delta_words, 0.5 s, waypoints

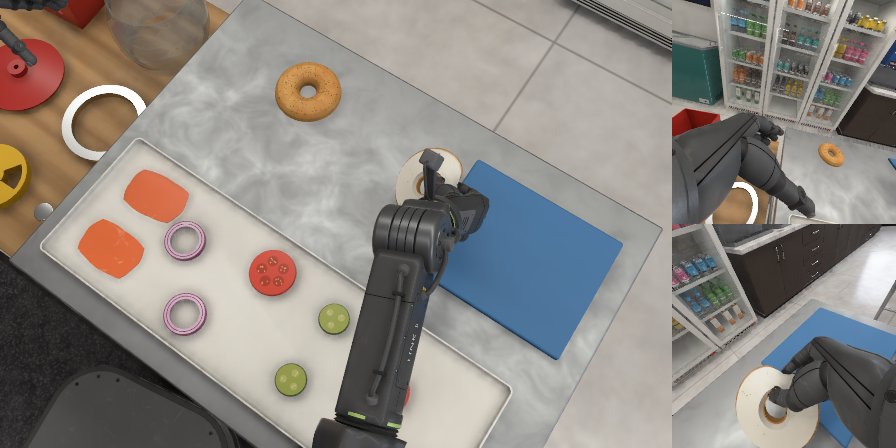R 139 792 352, -16 67 72, 94 33 -10, 5, tips 12 26 105, 13 50 106, 5 37 61, -8 34 54, -18 33 49. L -366 647 501, 75 63 -21, -19 -10 -98, 81, tips 13 10 103, 18 -89 104, 3 -89 105, -11 -90 102, -24 -88 86. Base. Camera 1765, -1 94 35, 100 1 0

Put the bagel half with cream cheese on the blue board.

R right 110 down 20 near 75 tipaway 2 cw 9 tipleft 8 close 4t501503499i500498499m500500500r500500500l500500500 L right 0 tipaway 0 B501499500
